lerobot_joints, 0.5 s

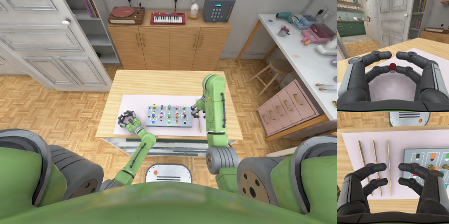R joints -2 -25 73 65 107 163 19, 435 -187 111, -8 0 -100, 0 100 0, 23, tips 19 -20 131, 18 19 130, -18 20 131, -18 -19 130. L joints -21 -35 37 68 63 81 -4, 455 307 53, 66 74 -7, 75 -67 0, 7, tips 18 13 130, 18 -10 130, -18 -14 131, -18 14 131. Torso joints 746. Base. Camera 97 2 754, 48 1 -87, 2 -100 0
{"right_j1.pos": -1.8, "right_j2.pos": -24.7, "right_j3.pos": 73.5, "right_j4.pos": 64.5, "right_j5.pos": 106.9, "right_j6.pos": 162.6, "right_j7.pos": 18.9, "right_grip.pos": 18, "right_thumb_x.pos": 18.9, "right_thumb_y.pos": -19.5, "right_thumb_z.pos": 131.0, "right_index_x.pos": 18.4, "right_index_y.pos": 19.1, "right_index_z.pos": 130.5, "right_middle_x.pos": -18.4, "right_middle_y.pos": 19.8, "right_middle_z.pos": 130.6, "right_ring_x.pos": -18.4, "right_ring_y.pos": -19.5, "right_ring_z.pos": 130.3, "left_j1.pos": -20.5, "left_j2.pos": -35.0, "left_j3.pos": 37.3, "left_j4.pos": 68.1, "left_j5.pos": 63.4, "left_j6.pos": 81.3, "left_j7.pos": -3.7, "left_grip.pos": 6, "left_thumb_x.pos": 18.4, "left_thumb_y.pos": 13.1, "left_thumb_z.pos": 129.9, "left_index_x.pos": 18.4, "left_index_y.pos": -10.3, "left_index_z.pos": 129.6, "left_middle_x.pos": -18.4, "left_middle_y.pos": -13.5, "left_middle_z.pos": 130.8, "left_ring_x.pos": -18.4, "left_ring_y.pos": 13.8, "left_ring_z.pos": 131.0, "t1.pos": 745.6, "forward.pos": 0.0, "left.pos": 0.0, "turn_left.pos": 0.0}

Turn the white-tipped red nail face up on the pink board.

{"right_j1.pos": -1.8, "right_j2.pos": -24.7, "right_j3.pos": 73.4, "right_j4.pos": 64.5, "right_j5.pos": 106.9, "right_j6.pos": 162.6, "right_j7.pos": 18.9, "right_grip.pos": 18, "right_thumb_x.pos": 18.9, "right_thumb_y.pos": -19.5, "right_thumb_z.pos": 131.0, "right_index_x.pos": 18.4, "right_index_y.pos": 19.0, "right_index_z.pos": 130.5, "right_middle_x.pos": -18.4, "right_middle_y.pos": 19.7, "right_middle_z.pos": 130.7, "right_ring_x.pos": -18.4, "right_ring_y.pos": -19.4, "right_ring_z.pos": 130.4, "left_j1.pos": -20.8, "left_j2.pos": -34.3, "left_j3.pos": 36.8, "left_j4.pos": 67.3, "left_j5.pos": 63.3, "left_j6.pos": 81.7, "left_j7.pos": -3.2, "left_grip.pos": 6, "left_thumb_x.pos": 18.4, "left_thumb_y.pos": 13.8, "left_thumb_z.pos": 129.8, "left_index_x.pos": 18.4, "left_index_y.pos": -9.9, "left_index_z.pos": 129.8, "left_middle_x.pos": -18.4, "left_middle_y.pos": -9.8, "left_middle_z.pos": 129.2, "left_ring_x.pos": -18.4, "left_ring_y.pos": 9.9, "left_ring_z.pos": 129.3, "t1.pos": 745.5, "forward.pos": -0.1, "left.pos": 0.0, "turn_left.pos": 0.0}
